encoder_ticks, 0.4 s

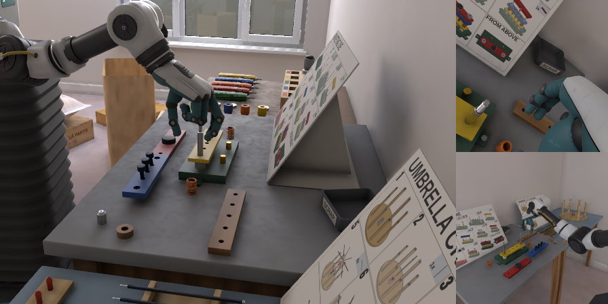R joints 50 31 67 25 -78 -3, 621 -497 927, 0 0 -100, 99 -17 0, 46, tips 14 16 124, 23 77 125, 6 78 126, -10 40 66, -21 39 60. Torso joints 307. Base. Camera 675 -1300 1232, 2 92 -40, 100 -1 3
2617,2403,2805,2338,1156,2010,46,14,16,124,23,77,125,6,78,126,-10,40,66,-21,39,60,307,0,0,2048

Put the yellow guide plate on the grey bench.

2635,2305,2911,2235,1048,2076,52,15,13,124,23,80,125,6,80,125,-10,40,65,-21,39,59,307,0,0,2048
